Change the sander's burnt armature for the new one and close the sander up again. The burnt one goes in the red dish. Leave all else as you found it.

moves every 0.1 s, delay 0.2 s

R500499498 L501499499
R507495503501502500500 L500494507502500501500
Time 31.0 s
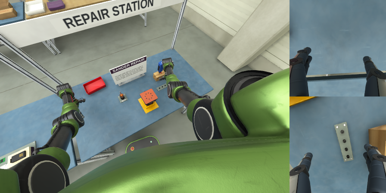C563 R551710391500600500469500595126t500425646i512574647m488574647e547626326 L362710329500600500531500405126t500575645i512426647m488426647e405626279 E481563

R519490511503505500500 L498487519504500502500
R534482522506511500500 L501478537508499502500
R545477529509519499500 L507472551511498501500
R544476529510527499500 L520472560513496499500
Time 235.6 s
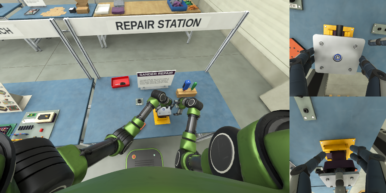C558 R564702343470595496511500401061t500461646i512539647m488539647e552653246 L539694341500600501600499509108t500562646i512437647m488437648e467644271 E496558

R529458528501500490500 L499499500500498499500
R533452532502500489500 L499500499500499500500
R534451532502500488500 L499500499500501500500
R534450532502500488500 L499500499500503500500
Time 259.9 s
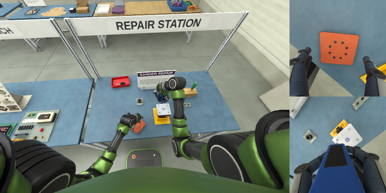C558 R529663348500600499583499445035t500473644i512525646m488525646e551651265 L482717318500600500565500576126t500575646i512426647m488426647e436652226 E496558

hold
hold
hold
hold
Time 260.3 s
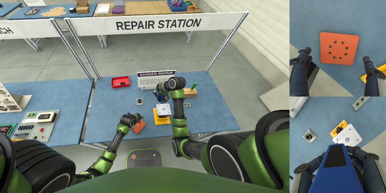C558 R529663348501600499584498446035t500473644i512525646m488525646e551651266 L482717318500600500565500576126t500575646i512426647m488426647e436652226 E496558

R501504498499495501500
R501503498499489500500
R501496499499489500500
R501488497
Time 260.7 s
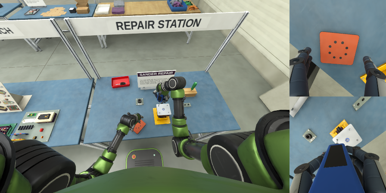C558 R529663348501600499587499451035t500473644i512525646m488525646e551651266 L482717318500600500565500576126t500575646i512426647m488426647e436652226 E496558

R501484490500502500500
R501483480500508500500
R502489468500510500500
R503495463500509500500
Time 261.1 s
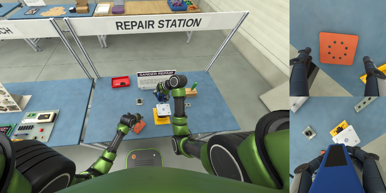C558 R529660346501600498589498454035t500473644i512525646m488525646e551651267 L482717317500600500565500576126t500575646i512426647m488426647e436652225 E496558

R503500463500506500500
R502502468
R501502479
hold
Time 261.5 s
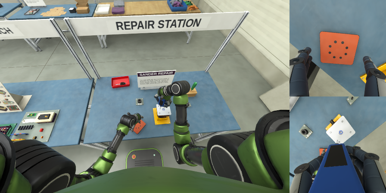C558 R530659334501600499584499445035t500473644i512525646m488525646e552653255 L482717318500600500565500576126t500575646i512426647m488426647e436652226 E496558

hold
hold
hold
hold
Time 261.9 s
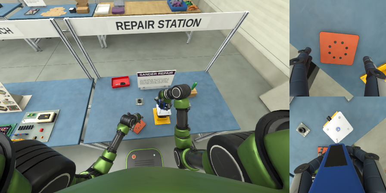C558 R530659331501600498583498445035t500473644i512525646m488525646e552653252 L482717318500600500565500576126t500575646i512426647m488426647e436652226 E496558

hold
hold
hold
R499503499
R499507499
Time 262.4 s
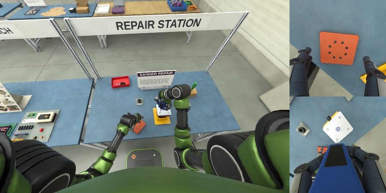C558 R530659331501600498584498445035t500473644i512525646m488525646e552653252 L482717318500600500565500576126t500575646i512426647m488426647e436652226 E496558

R499511498
R499511498
hold
R500506498
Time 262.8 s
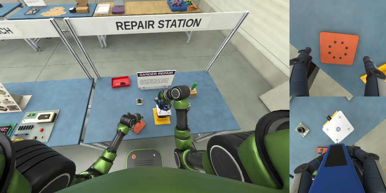C558 R530662331501600498584499445035t500473644i512525646m488525646e552653250 L482717318500600500565500576126t500575646i512426647m488426647e436652226 E496558

hold
hold
hold
hold
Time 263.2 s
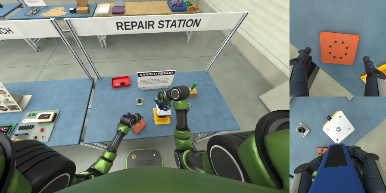C558 R530662332501600499584499445035t500473644i512525646m488525646e552653251 L482717318500600500565500576126t500575646i512426647m488426647e436652227 E496558

hold
R501506499
hold
hold
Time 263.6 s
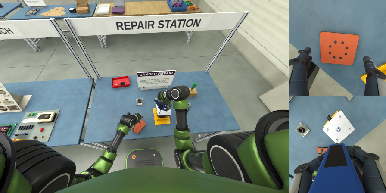C558 R530662332501600499584499445035t500473644i512525646m488525646e552653251 L482717318500600500565500576126t500575646i512426647m488426647e436652226 E496558

hold
R501506499
hold
hold
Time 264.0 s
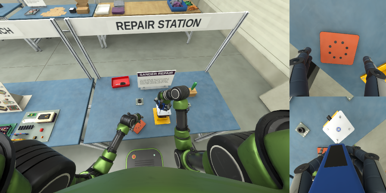C558 R530662332501600499584499445035t500473644i512525646m488525646e552653251 L482717318500600500565500576126t500575646i512426647m488426647e436652226 E496558

R500506498
hold
hold
R501506499
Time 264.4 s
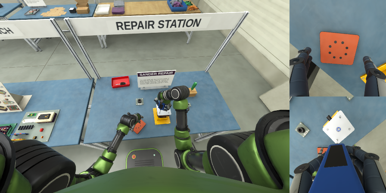C558 R530663332501600499584499445035t500473644i512525646m488525646e552653251 L482717318500600500565500576126t500575646i512426647m488426647e436652226 E496558

hold
R501506499
hold
hold
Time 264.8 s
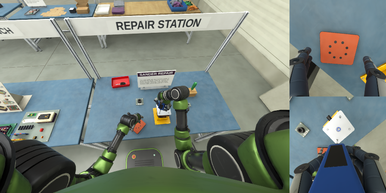C558 R530663332501600499584499445035t500473644i512525646m488525646e552653251 L482717318500600500565500576126t500575646i512426647m488426647e436652226 E496558

hold
hold
hold
hold
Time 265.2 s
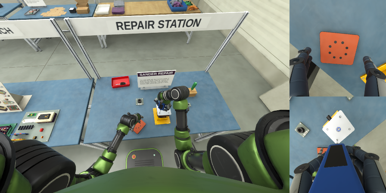C558 R530663332501600499584499445035t500473644i512525646m488525646e552653250 L482717318500600500565500576126t500575646i512426647m488426647e436652226 E496558

hold
hold
hold
hold
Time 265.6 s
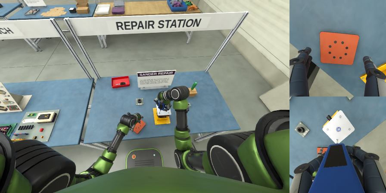C558 R530663332501600499584499446035t500473644i512525646m488525646e552653250 L482717318500600500565500576126t500575646i512426647m488426647e436652226 E496558

hold
hold
hold
hold
